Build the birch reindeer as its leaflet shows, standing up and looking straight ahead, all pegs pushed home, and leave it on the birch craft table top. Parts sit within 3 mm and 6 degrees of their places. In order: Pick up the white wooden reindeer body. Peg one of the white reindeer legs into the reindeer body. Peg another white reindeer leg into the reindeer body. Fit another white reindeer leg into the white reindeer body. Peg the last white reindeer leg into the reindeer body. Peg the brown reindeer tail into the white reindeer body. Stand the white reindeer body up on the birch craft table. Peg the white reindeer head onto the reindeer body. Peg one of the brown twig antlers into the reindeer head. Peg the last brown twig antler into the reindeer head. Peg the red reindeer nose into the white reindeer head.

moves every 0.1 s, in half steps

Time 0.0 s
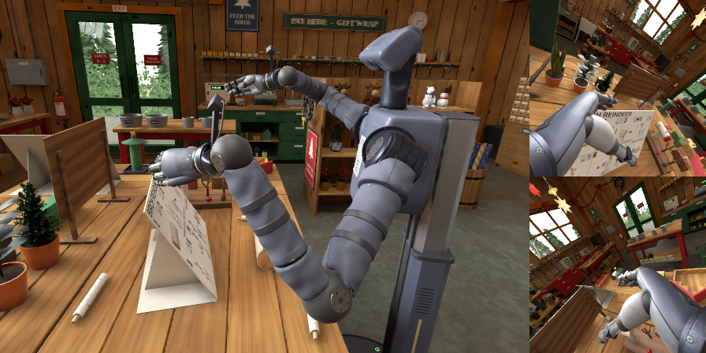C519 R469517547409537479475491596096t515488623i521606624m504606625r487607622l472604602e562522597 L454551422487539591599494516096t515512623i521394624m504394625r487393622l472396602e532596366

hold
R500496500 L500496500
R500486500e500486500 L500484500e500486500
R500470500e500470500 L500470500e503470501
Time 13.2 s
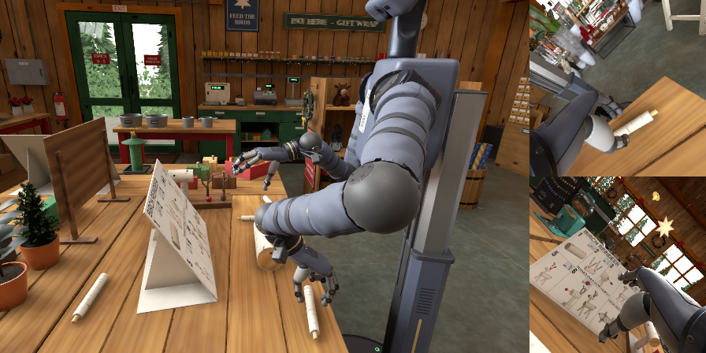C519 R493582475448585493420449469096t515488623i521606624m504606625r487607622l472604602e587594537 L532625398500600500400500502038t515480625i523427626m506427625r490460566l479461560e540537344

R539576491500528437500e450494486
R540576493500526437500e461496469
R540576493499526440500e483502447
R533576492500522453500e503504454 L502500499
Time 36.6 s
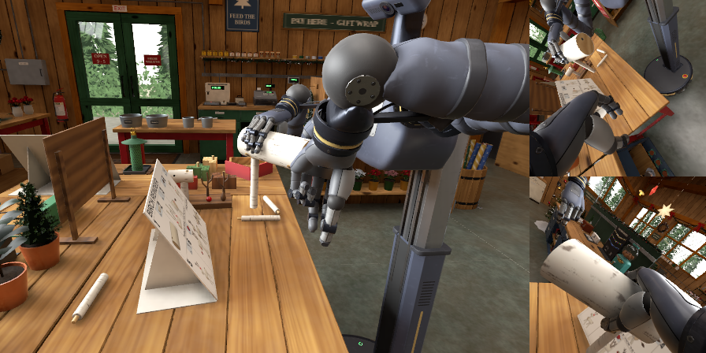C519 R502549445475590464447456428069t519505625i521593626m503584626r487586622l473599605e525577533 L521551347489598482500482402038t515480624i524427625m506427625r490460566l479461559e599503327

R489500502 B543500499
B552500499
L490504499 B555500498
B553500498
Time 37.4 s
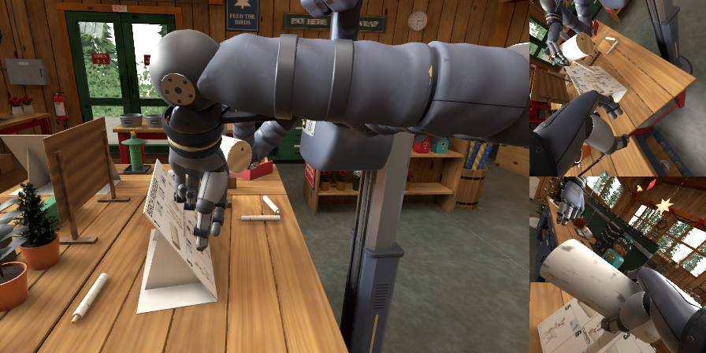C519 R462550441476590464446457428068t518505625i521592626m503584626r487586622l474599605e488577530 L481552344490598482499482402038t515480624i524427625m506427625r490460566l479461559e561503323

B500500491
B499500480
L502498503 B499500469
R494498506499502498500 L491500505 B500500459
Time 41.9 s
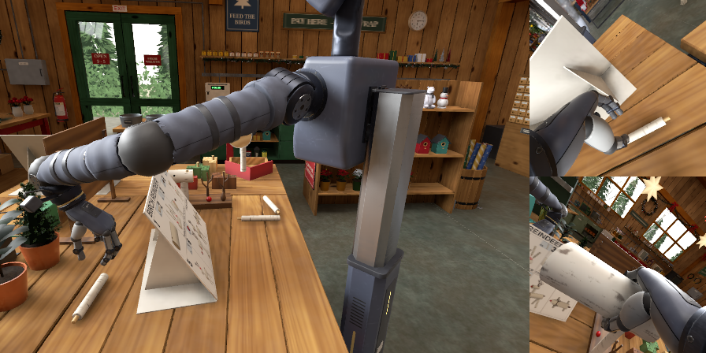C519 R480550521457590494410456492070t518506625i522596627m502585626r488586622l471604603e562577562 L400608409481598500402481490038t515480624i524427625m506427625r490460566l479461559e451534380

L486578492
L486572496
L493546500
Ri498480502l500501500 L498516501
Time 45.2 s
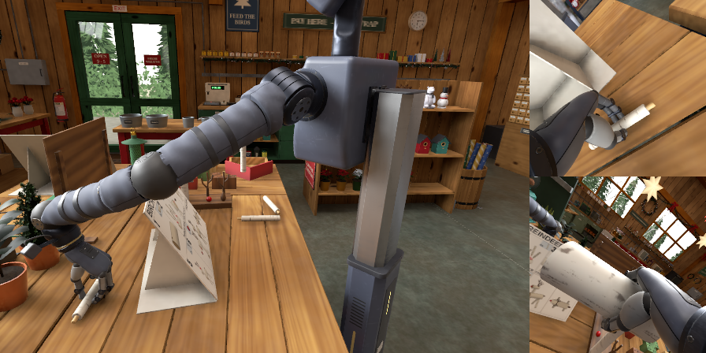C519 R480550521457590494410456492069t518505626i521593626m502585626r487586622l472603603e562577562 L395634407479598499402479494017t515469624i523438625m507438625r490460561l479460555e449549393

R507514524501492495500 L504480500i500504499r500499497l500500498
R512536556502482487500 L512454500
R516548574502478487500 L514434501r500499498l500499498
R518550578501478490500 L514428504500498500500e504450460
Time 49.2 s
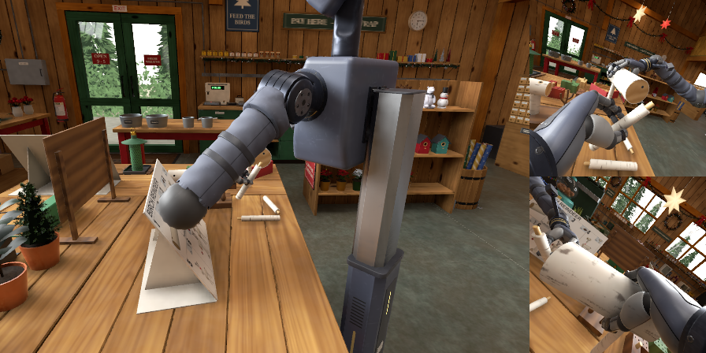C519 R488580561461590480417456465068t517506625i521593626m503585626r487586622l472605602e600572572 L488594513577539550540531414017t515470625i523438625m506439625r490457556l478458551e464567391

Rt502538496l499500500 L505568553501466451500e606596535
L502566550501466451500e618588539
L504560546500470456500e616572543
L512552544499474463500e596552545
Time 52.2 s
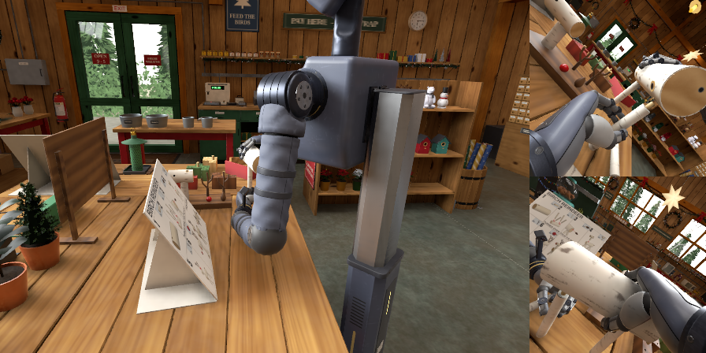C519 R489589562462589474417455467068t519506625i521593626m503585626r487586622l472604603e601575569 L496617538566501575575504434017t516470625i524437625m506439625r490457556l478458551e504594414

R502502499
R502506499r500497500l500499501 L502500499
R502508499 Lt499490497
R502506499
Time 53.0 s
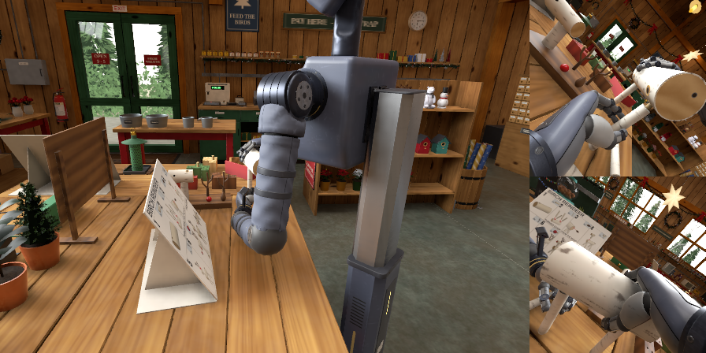C519 R489592562462589474417455467068t518506625i521593626m503585626r488586622l472604602e602575568 L496617538566501575575504434017t515470625i524437626m506439625r490457556l478458551e504594414

R502498499
R502504499
R501510497501500502500 L500500500
R500514496505502504500
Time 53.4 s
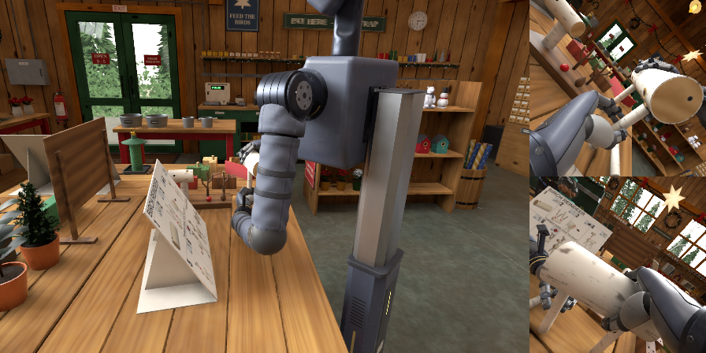C519 R489594561461589475417454467068t518506625i521593626m503585626r488586622l472604602e602576567 L496617538566501575575504434017t515470625i524437625m506439625r490457556l478458551e505594415

R500514496509506507500
R500518493513508506500t501538496r500494499l500498501
R499526491517508509500
R499534491517508509500
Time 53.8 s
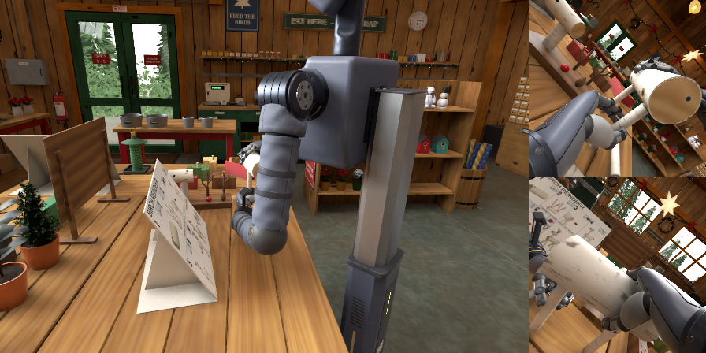C519 R488595561454587486419452467068t517507625i519595626m504585626r488587622l472602603e605577565 L496617538566501575575504434017t515470624i524437626m506438625r490457556l478458551e504593415

R499540491514508508500t500536496i500480502r500494499
R499538491510504506500
hold
hold
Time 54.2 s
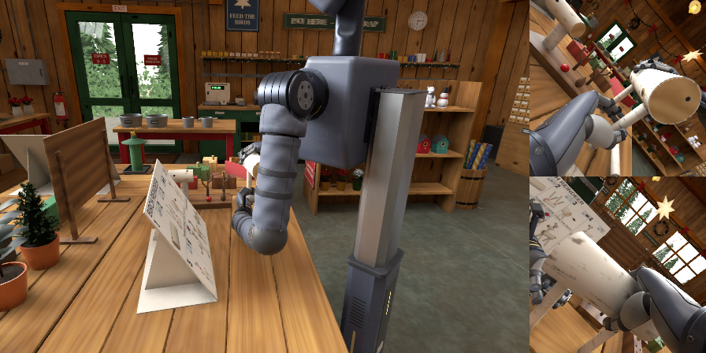C519 R488596561450586491420450467068t516508625i518596625m504585626r488588622l472602603e607578562 L496617538566501575575504434017t515470624i524437626m506438625r490457556l478458551e504593415

R500544493
R500552493
hold
hold
R501554495
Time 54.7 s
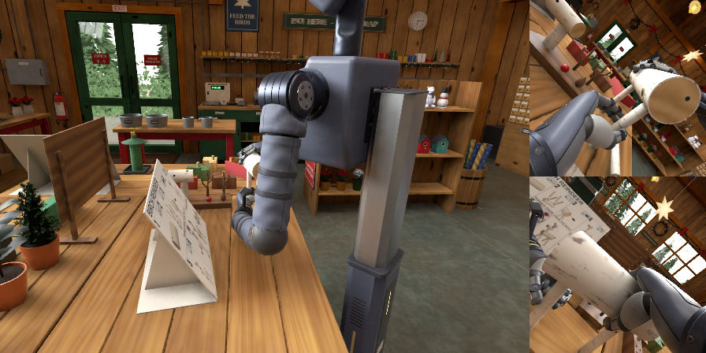C519 R488596561449586491420449468068t516509625i518597625m504585626r488588622l472602603e607579562 L496617538566501575575504434017t515469624i524437626m506438625r490457556l478458551e504594415

R501556495
hold
L499502503t500492498i500504499
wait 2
R501540495
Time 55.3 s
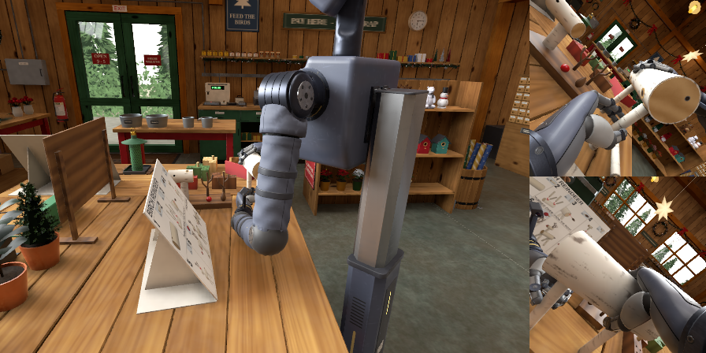C519 R488596561449586491420449468068t516509625i518598625m504585626r488588622l472602603e607579562 L496617537566501575575504434017t515469624i524437626m506438626r490457556l478458551e505594415

R501524497502500496500
R502508499502500499500
R503496501502500499500 L501500502
R503486501
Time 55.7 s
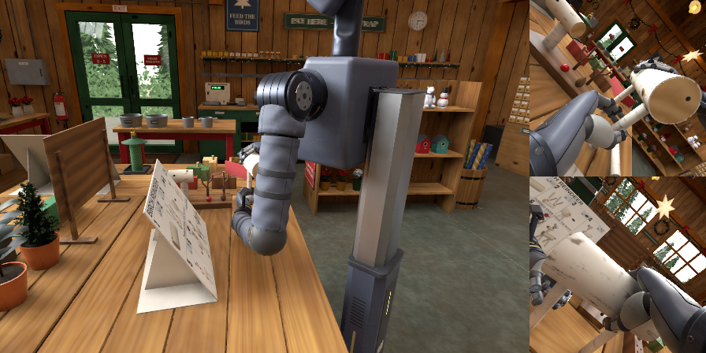C519 R488595561451587490419451468068t516508625i519596625m504585626r488587621l472602603e607578563 L496617538566501575575504434017t515470624i524437626m506438625r490457556l478458551e505594414

R502480499
R500482500
hold
Rt500537496i500481502m500487497r500495500
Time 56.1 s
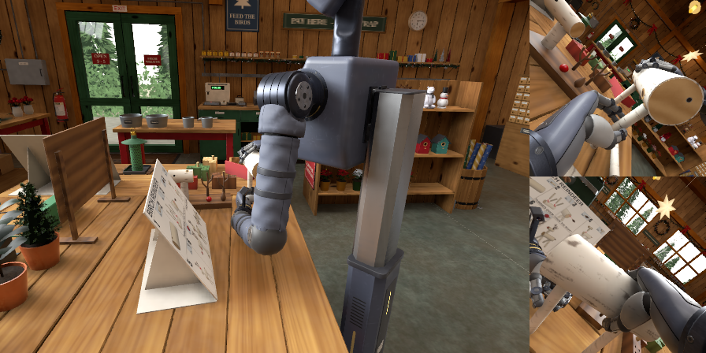C519 R488594561451587491419451467068t516507625i520595626m504584626r488587621l472602603e607578563 L496617538566501575575504434017t515469624i524437626m507438626r490457556l478458551e504594415

hold
Lt500494498i499503499m499506497
Lt500498500i500501500m500502499
Lt500501500i500499500m500499500
L501504497499500498500t500502500i500498500m500498500
Lt500503500i500498500m500498500
Lt500502500
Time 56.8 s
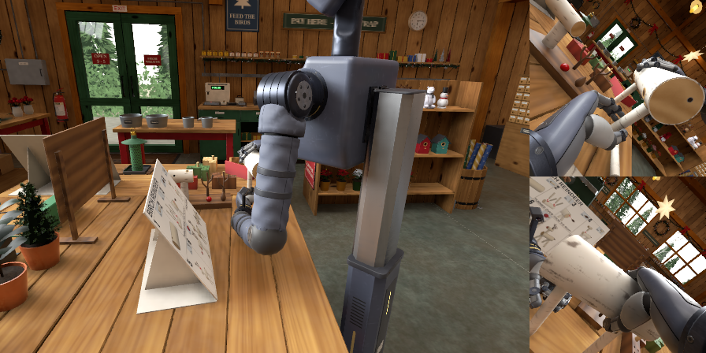C519 R488593561451586491419451467068t515507625i520595626m504584626r488587622l472602603e607578563 L496617538566500575575503434022t515471624i525434626m507433626r490457556l478458551e504594415

L501500497t500504500i500497499m500498499
Rt502537497i498481502m501487497 Lt500503500i499498499m500498499r500502503l500502504
Lr500501503l500501503
Lm500500499r500502506l501502506
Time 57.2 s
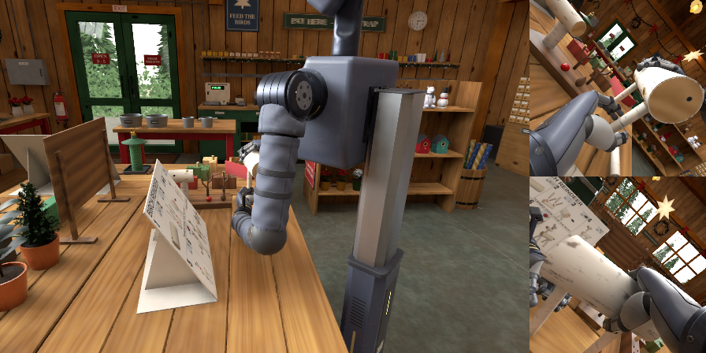C519 R488593561450586492419451467069t515506625i519595626m504584626r487587622l472602603e607578563 L496617538566501575575503434029t515474624i524431625m507431626r490458558l478460553e504594414

Lt500503500i500498500m500498499l501501503
hold
Rt504539496i499481502r501495500 Lt500504500i500497500m500497500r500500502l500500502
Lt500503500i500497500r500500502
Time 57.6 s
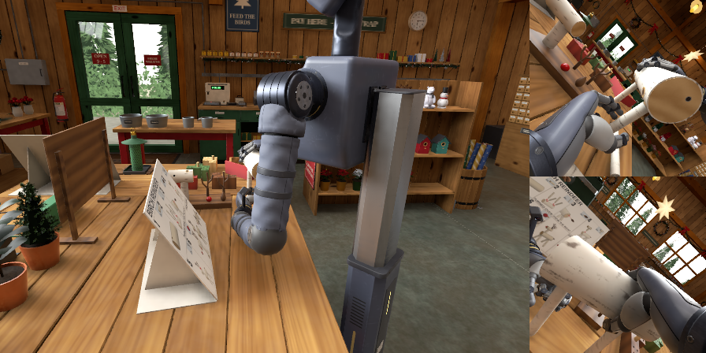C519 R488593561450586492419450467069t515506625i519595626m504584626r488587622l472602603e607578563 L496617538566501575575503434035t515478624i524428625m507428625r490459563l478461557e504594414

Lr500500502
Lm500499500r500500502l501500502
L498500497t500501500
L489500486
L478498474
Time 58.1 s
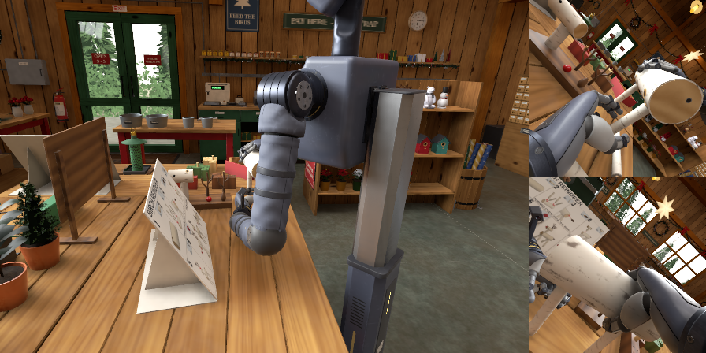C519 R488593561450586492419450467069t515506625i519595626m504584626r488587622l472602603e607578563 L495617536566501575575503434038t515480624i524426625m507427625r490459566l479461560e504593414

L473498470
R504490495499498498500 L474500467
R525466483501494490500 L474500467e499496482
R546440468505490481500 L476498470
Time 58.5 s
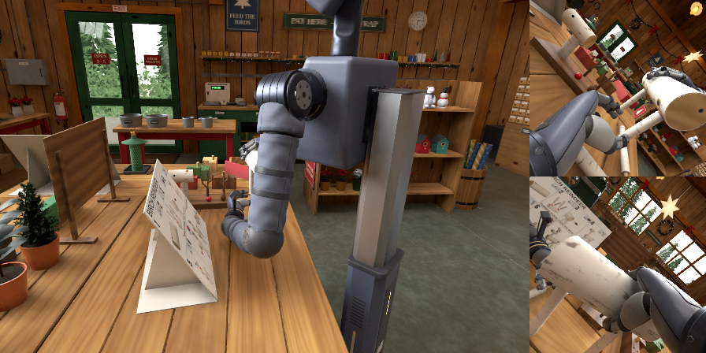C519 R490591560453588491419453465069t515506625i519595626m504584626r488586622l472602603e608576565 L489617530566501575575503434038t515480624i524426625m507427625r490459566l479461560e502592409

R560430464508488474500 L487498482
R566436470509488472500 L501500497502502503500
R571450491510486469500 L515494521505514525500
R576468511510484466500e517446541 L525488543510526548500
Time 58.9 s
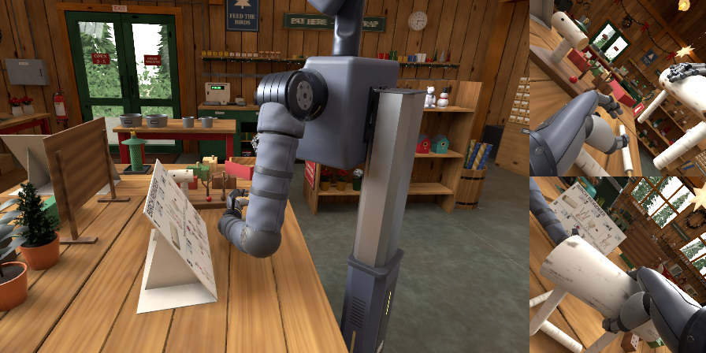C519 R507577555475597496415476453069t516506625i519595626m504584626r488586622l472602603e612566575 L490616531571507570569514429038t515480624i524426625m507427625r490459566l479461560e501592409

R575490533509484467500 L531486549511532558500
R570510547508486470500 L534486545508534558500
R564522557509488472500 L531488537506536557500
R557528557508488474500t503538497i498481502 L528492528503538556500e418480541
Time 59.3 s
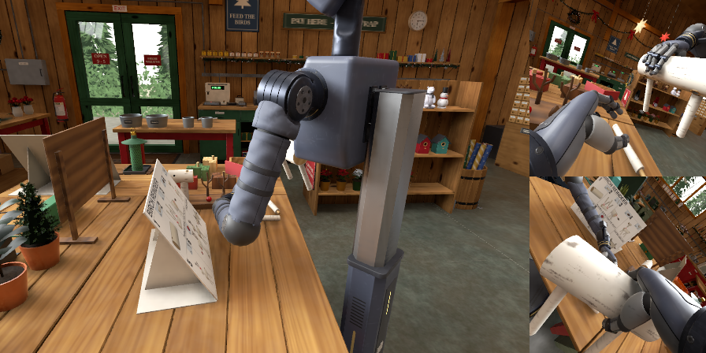C519 R522581566496600502418498443069t516506625i519596626m504584626r488586622l472602603e618555580 L497615540577537551535542416038t515480624i524426625m507427625r490459566l479461560e488591420

R535516535504492484500 L525496523499540554500
R512502512500498493500 L525498518496542553500
L525498515495542554500
L524498514495540554500
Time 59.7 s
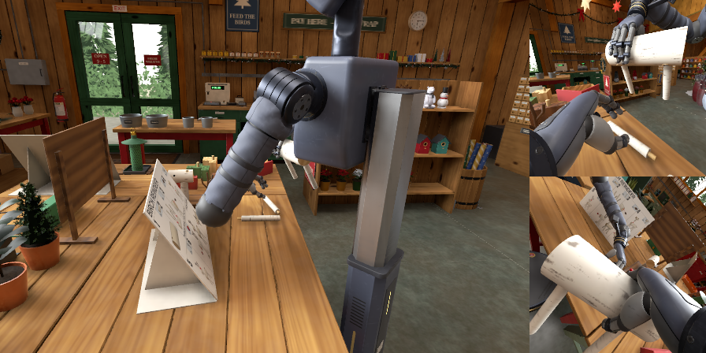C519 R525583569501600503419503442070t516506625i518596626m504584626r488586622l472602603e619553581 L502616543567569526488544411038t515480624i524426625m507427625r490459566l479461560e471584430

L527498514496540553500
L528500516498542552500
L526502517500544551500
L525502518501546548500
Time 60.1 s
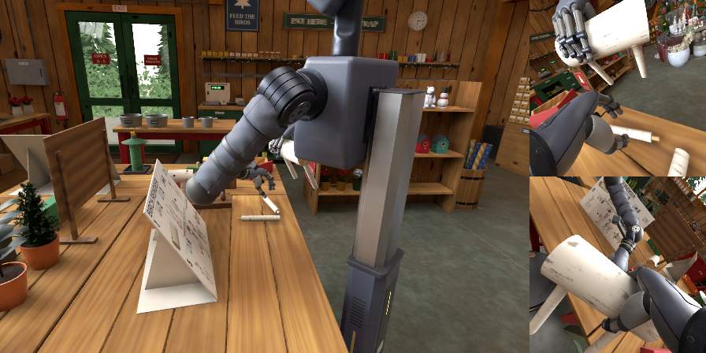C519 R525583569501600503419503442070t516506625i518596626m504584626r488586622l472602603e619553581 L506617546544589509450532420038t515480624i524426625m507427625r490459566l479461560e461576445

L525502518503550545500
L523502519504552542500e492454588
L523502519505554541500e498452587
L520506518505552536500e512460579
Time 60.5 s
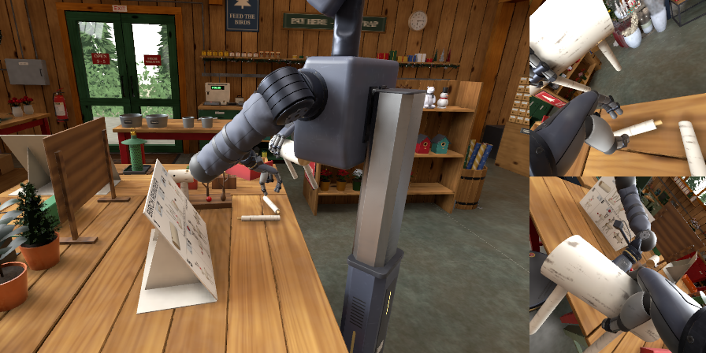C519 R525583569501600503419503442070t517506625i518596626m504584626r488586622l472602603e619553581 L511619550510600499413508452038t515480624i524426625m507427625r490459566l479461560e459567464

Rt501539496i499481502 L516526511504538526500
L509542507502522515500
L504532500
L501510497501502502500
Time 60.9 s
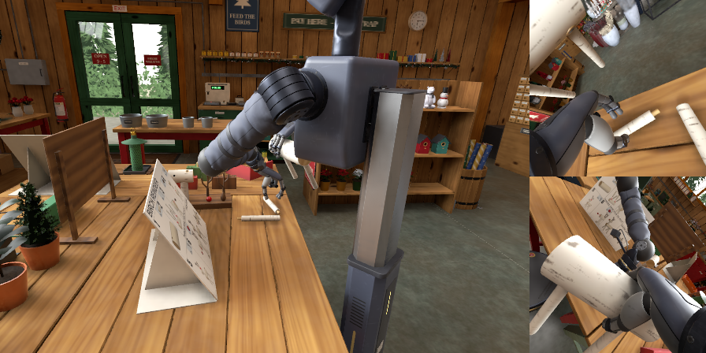C519 R525583569501600503419503442069t516506625i518596626m504584626r488586622l472602603e619553581 L512625552500600499406500465038t515480624i524426625m507427625r490459566l479461560e464565473

hold
hold
L500514500502498499500t500497500i500504500m500503500
L499530498t500496500i500502500m500501500
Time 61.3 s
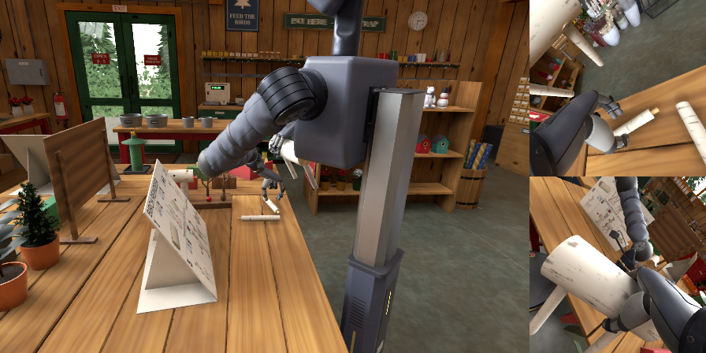C519 R525583569501600503419503442069t516506625i518596626m504584626r488586622l472602603e619553581 L512628552500600500406500465035t515478624i524428625m507428625r490459566l479461560e464566472

L499532498t500497500i500503500m500502500
L499526498t500497500
L501522497t501493498i499504499m499504499r500500498l500500498
L502520499t500499500i500501500m500501500r500501500l500501500
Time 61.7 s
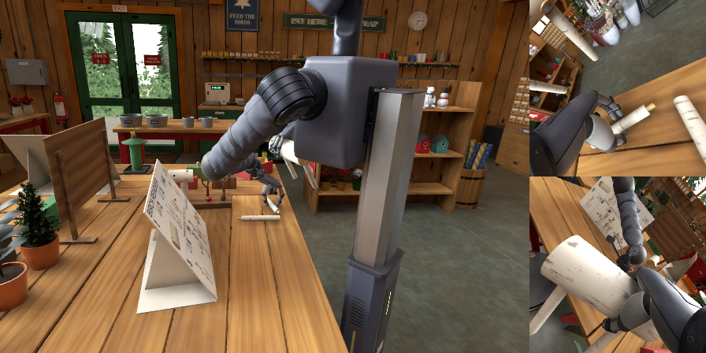C519 R525583569501600503419503442069t516506625i518596626m504584626r488586622l472602603e619553581 L512634552500600500406500465026t515473623i523432625m506431624r490459565l479461559e466568472

L500512500t500502500l500500501
Lm500499501l500500501
Li500499500r500500501
Lt500497500i500504500m500504500
Lm500505500
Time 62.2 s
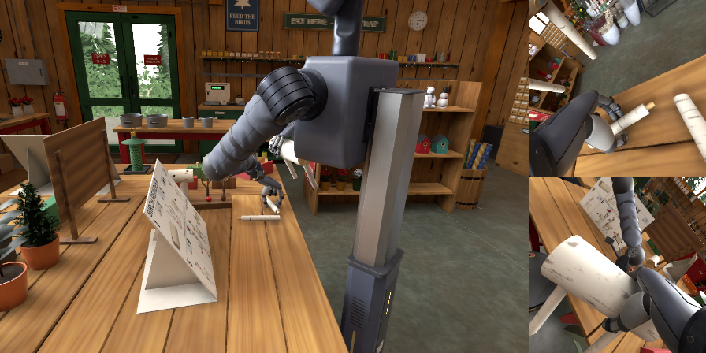C519 R525583569501600503419503442069t516506625i518596626m504584626r488586622l472602603e619553581 L512635552500600500406500465030t515476624i524431625m506430625r490460566l479461560e467568472

Lt500496500i500504500m500505500
Lt500497500i500505500m500505500
Lt500497500m500505500
Lt500497500i500505500m500505500
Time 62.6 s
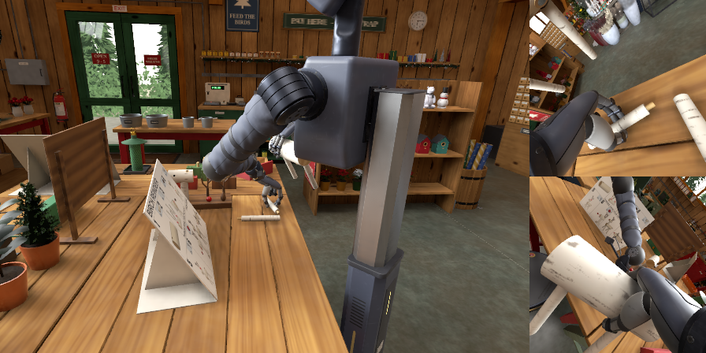C519 R525583569501600503419503442069t516506625i518596626m504584626r488586622l472602603e619553581 L512635552500600500406500465020t515472624i524437625m506437626r490460566l479461560e467568472

Lt500499500i500501500m500501500
Lt500494498i499502499m500502498r500499498l500500499
Rt500538496 Lt501491498i499502499m500503498r500500497l501500497
Li499503499r500500497
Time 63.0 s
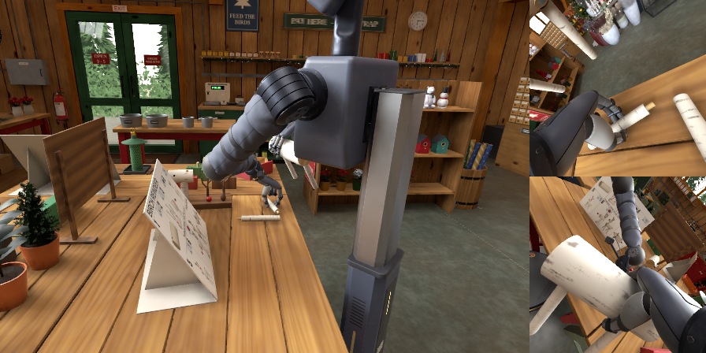C519 R525583569501600503419503442069t516506625i518596626m504584626r488586622l472602603e619553581 L511635552500600500406500465018t515471624i524438625m506438625r490460565l478461559e467568472

Lt501492498i500504499m500504499r500500497l501499497
Lt500492498r500500497l501499497
Lr500500497
L502496499r500500497l500500498
